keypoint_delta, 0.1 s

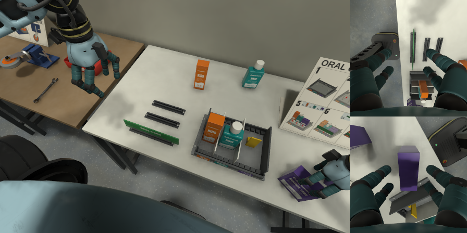R 416 509 108, 0 100 1, -85 0 -53, 59, tips 19 -38 131, 19 38 131, -19 38 131, -19 -38 131. L -198 328 326, 0 100 0, 38 0 93, 57, tips 19 37 131, 19 -37 131, -19 -37 131, -19 37 131. Base. Head 22 57. Camera 1483, 0 84 54, 100 0 0

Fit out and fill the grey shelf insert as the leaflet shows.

R500522500494501496507501504t500505500i500495500m500495500r500505500 L500500500498500496502500504t500500500i500500500m500501500r500500500 B500500500
